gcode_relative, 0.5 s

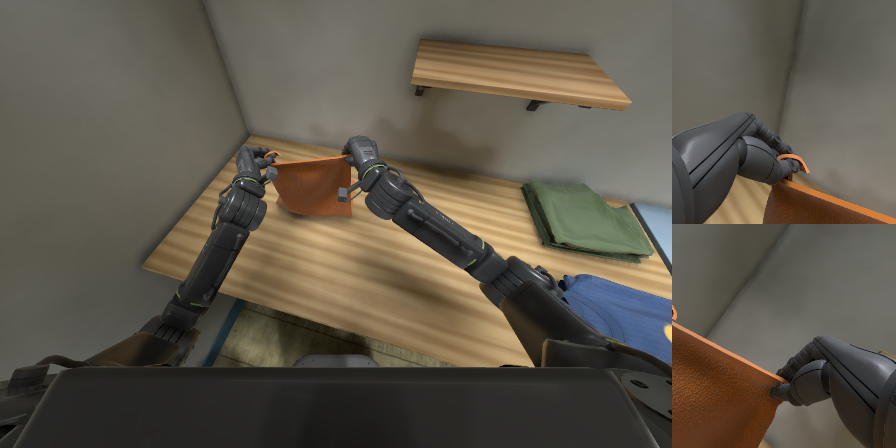R 592 -26 276, 67 30 -68, 69 8 72, 0, tips 13 33 105, 18 43 106, 4 40 105, -10 38 103, -23 40 91. L 592 169 275, 80 -41 -44, -58 -71 -40, 0, tips 16 -32 104, 19 -43 106, 2 -40 107, -11 -39 102, -23 -40 92. Base. Head 0 55. Camera 126 0 642, 57 0 -82, 0 -100 0

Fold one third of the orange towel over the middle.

T1 G91 G1 X-35.1 Y0.1 Z-35.4 A-0.7 B1.5 C0.1 S0.0
T2 G91 G1 X-34.7 Y0.3 Z-35.8 A0.0 B1.6 C-0.2 S0.0
